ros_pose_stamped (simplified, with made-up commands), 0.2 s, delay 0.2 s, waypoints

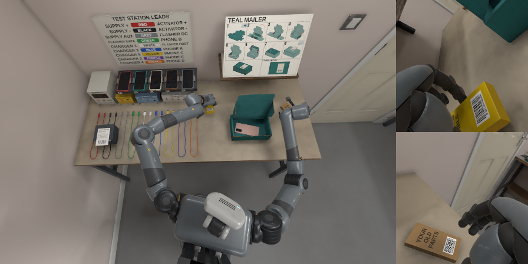R 749 -355 948, 22 16 -96, 63 -78 2, 82, tips 17 -3 124, 28 96 125, 6 96 125, -17 96 121. L 720 159 887, 31 10 -94, -54 83 -9, 32, tips 16 -12 124, 26 -77 125, 6 -44 66, -13 -41 58. Base. Camera 67 38 1940, 39 13 -91, 23 -97 -3
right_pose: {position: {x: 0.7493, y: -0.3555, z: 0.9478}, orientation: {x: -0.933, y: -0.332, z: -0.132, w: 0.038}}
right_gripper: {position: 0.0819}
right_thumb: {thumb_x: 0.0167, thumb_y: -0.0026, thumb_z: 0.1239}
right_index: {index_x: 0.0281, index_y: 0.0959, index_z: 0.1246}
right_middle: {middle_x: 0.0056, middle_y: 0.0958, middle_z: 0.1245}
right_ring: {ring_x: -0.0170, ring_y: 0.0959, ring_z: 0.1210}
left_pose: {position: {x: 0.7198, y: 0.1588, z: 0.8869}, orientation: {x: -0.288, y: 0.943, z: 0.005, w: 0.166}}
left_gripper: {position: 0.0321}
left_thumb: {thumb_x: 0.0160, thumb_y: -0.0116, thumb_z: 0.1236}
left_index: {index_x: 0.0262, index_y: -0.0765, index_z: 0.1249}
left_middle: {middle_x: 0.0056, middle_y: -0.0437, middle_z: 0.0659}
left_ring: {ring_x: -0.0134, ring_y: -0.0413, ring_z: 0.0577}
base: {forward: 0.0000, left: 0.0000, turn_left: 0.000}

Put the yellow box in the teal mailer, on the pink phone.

right_pose: {position: {x: 0.7490, y: -0.3554, z: 0.9479}, orientation: {x: -0.931, y: -0.336, z: -0.135, w: 0.038}}
right_gripper: {position: 0.0815}
right_thumb: {thumb_x: 0.0168, thumb_y: -0.0025, thumb_z: 0.1240}
right_index: {index_x: 0.0283, index_y: 0.0953, index_z: 0.1246}
right_middle: {middle_x: 0.0056, middle_y: 0.0959, middle_z: 0.1245}
right_ring: {ring_x: -0.0173, ring_y: 0.0961, ring_z: 0.1210}
left_pose: {position: {x: 0.7173, y: 0.1582, z: 0.8879}, orientation: {x: -0.291, y: 0.942, z: 0.008, w: 0.168}}
left_gripper: {position: 0.0176}
left_thumb: {thumb_x: 0.0175, thumb_y: -0.0258, thumb_z: 0.1225}
left_index: {index_x: 0.0253, index_y: -0.0634, index_z: 0.1227}
left_middle: {middle_x: 0.0056, middle_y: -0.0443, middle_z: 0.0642}
left_ring: {ring_x: -0.0132, ring_y: -0.0414, ring_z: 0.0575}
base: {forward: -0.0003, left: 0.0000, turn_left: 0.001}
